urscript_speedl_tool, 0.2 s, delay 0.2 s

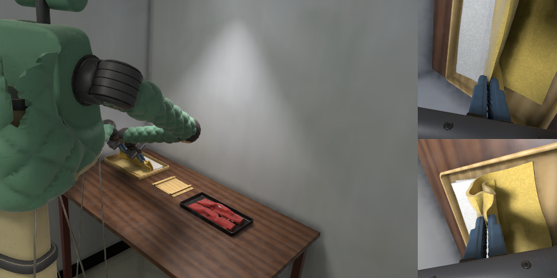R -306 874 1890, 36 83 42, -54 56 -63, 5. L -433 874 2001, 35 83 43, -55 56 -62, 4. Base. Camera 957, 3 35 94, 100 -9 0

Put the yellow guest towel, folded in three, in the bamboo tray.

speedl(in_tool([-0.001, 0.051, -0.006, 0.10, -0.02, 0.02]), a=5) # right
rq_move(249) # right
speedl(in_tool([-0.003, 0.052, -0.004, 0.11, 0.00, -0.04]), a=5) # left
rq_move(251) # left
set_base([0.000, 0.000, 0.00])
